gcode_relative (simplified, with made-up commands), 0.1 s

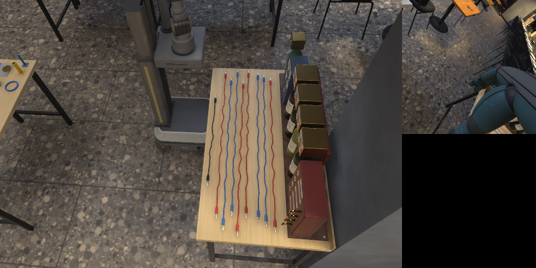R 79 384 512, -1 -2 -100, 100 1 -1, 81, tips 13 -10 103, 18 89 104, 3 90 105. Base. Camera 348 -1373 1476, -9 52 -85, 99 9 -5

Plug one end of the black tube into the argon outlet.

G91 G1 X6.8 Y-2.9 Z-10.3 A-2.5 B2.0 C1.0 S80.6
